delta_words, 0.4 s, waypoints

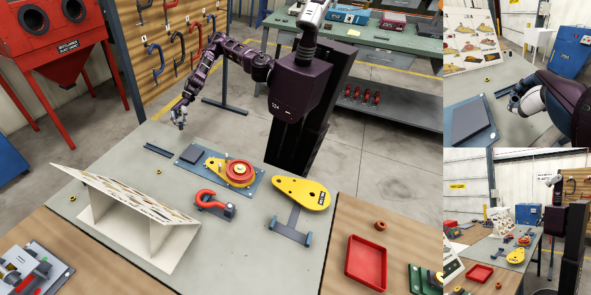R -178 673 823, 12 80 -59, -98 0 -21, 12, tips 13 26 104, 20 50 105, 5 52 106, -9 35 47, -18 35 43. Base. Camera 787, 1 71 71, 100 -2 0

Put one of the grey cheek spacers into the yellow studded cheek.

R right 57 up 9 near 64 tipaway 1 ccw 27 tipleft 1 close 12t501516495i499493498m499491497r500500500l501499501 B500500500
